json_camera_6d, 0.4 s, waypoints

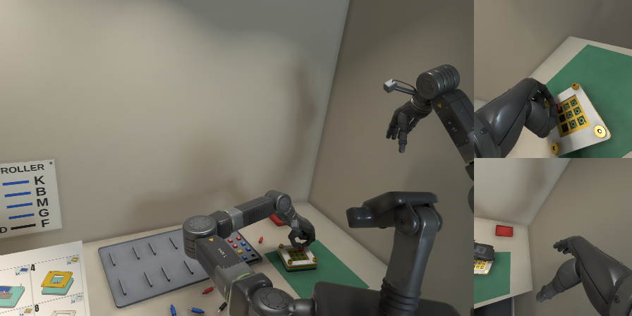R 465 -48 1008, -10 91 40, 14 -38 91, 96, tips 15 -12 123, 21 106 124, 4 106 125, -13 107 122, -28 104 102. L 229 318 1234, -4 91 41, -96 9 -28, 0, tips 18 -38 106, 20 -53 107, 7 -45 64, -10 -42 57, -21 -41 52. Base. Camera 1599, 10 -91 -39
{"right": {"position": [0.465, -0.048, 1.008], "rotation": [-0.985, -0.149, 0.091, 0.142, -0.381, 0.914], "gripper": 0.096, "thumb": [0.015, -0.012, 0.123], "index": [0.021, 0.106, 0.124], "middle": [0.004, 0.106, 0.125], "ring": [-0.013, 0.107, 0.122], "little": [-0.028, 0.104, 0.102]}, "left": {"position": [0.229, 0.318, 1.234], "rotation": [0.293, 0.405, -0.866, -0.955, 0.089, -0.282], "gripper": 0.000, "thumb": [0.018, -0.038, 0.106], "index": [0.020, -0.053, 0.107], "middle": [0.007, -0.045, 0.064], "ring": [-0.010, -0.042, 0.057], "little": [-0.021, -0.041, 0.052]}, "base": [0.000, 0.000, 0.000]}

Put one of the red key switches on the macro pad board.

{"right": {"position": [0.465, -0.048, 1.008], "rotation": [-0.986, -0.146, 0.085, 0.135, -0.377, 0.916], "gripper": 0.096, "thumb": [0.015, -0.012, 0.123], "index": [0.021, 0.106, 0.124], "middle": [0.004, 0.106, 0.125], "ring": [-0.013, 0.107, 0.122], "little": [-0.028, 0.104, 0.102]}, "left": {"position": [0.228, 0.322, 1.237], "rotation": [0.289, 0.392, -0.874, -0.956, 0.073, -0.283], "gripper": 0.000, "thumb": [0.018, -0.041, 0.104], "index": [0.020, -0.050, 0.106], "middle": [0.007, -0.045, 0.064], "ring": [-0.010, -0.041, 0.058], "little": [-0.021, -0.040, 0.053]}, "base": [-0.001, 0.000, 0.000]}
